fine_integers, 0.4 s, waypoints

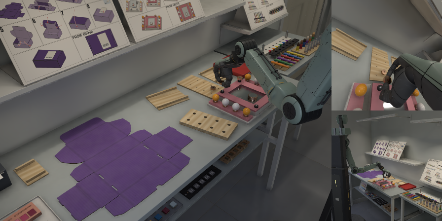R 365 -495 879, 0 -2 -100, 45 -89 2, 11, tips 23 35 128, 24 76 130, 8 54 76, -13 51 67. Base. Camera 459 813 1623, 11 -82 -57, -99 -12 -2
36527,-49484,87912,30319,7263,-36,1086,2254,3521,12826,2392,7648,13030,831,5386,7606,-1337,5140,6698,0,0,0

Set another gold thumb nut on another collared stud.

35648,-49026,87870,30081,8390,57,0,2328,3826,12704,2451,7247,12889,833,5395,7608,-1333,5098,6767,0,2,-5
